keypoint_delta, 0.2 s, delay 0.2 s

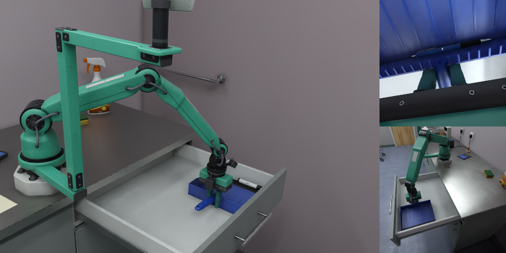R 126 736 1101, 0 100 0, 81 0 -59, 22. Camera 758, 2 38 93, 100 -5 0

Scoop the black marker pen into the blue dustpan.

R482492500541500494506497519
